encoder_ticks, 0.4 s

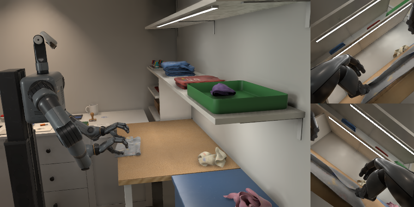R joints 36 54 -103 107 -66 -89 131, 458 -113 869, 84 5 -54, 54 3 84, 34, tips 16 22 124, 26 72 125, 6 72 125, -15 72 121. L joints -14 42 -37 104 -109 -36 138, 480 135 870, 83 -14 -54, -53 11 -84, 35, tips 17 -21 124, 26 -72 125, 6 -72 125, -15 -72 121. Torso joints 683. Base. Camera 426 -1634 1463, 14 97 -22, 99 -15 -4
2463,2662,873,3262,1302,1032,3537,34,16,22,124,26,72,125,6,72,125,-15,72,121,1893,2530,1630,3233,806,1633,3613,35,17,-21,124,26,-72,125,6,-72,125,-15,-72,121,683,0,0,2048

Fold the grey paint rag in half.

2446,2665,867,3283,1283,1013,3522,34,16,22,124,26,72,125,6,72,125,-15,72,121,1864,2547,1625,3259,800,1616,3613,35,17,-21,123,26,-72,125,6,-72,125,-15,-72,121,683,0,0,2048
